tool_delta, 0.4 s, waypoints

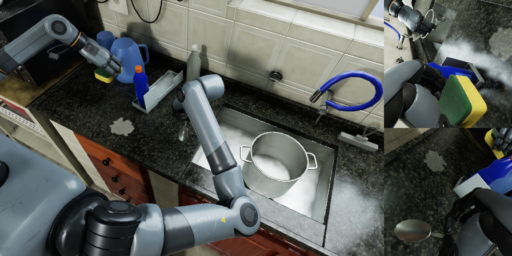R 2 679 548, 17 98 5, -85 12 51, 0, tips 18 35 108, 24 53 109, 6 45 65, -13 42 58. L -306 616 740, 14 90 42, -89 -7 45, 52, tips 17 -10 124, 27 -80 125, 6 -78 125, -15 -72 121. Camera 1654, 3 80 60, 100 -4 0

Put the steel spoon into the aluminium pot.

R476400508508489470501t501504498i500497498m500500500r500499501 L435470501499500501484t500497500i500502500m500502499r500501500
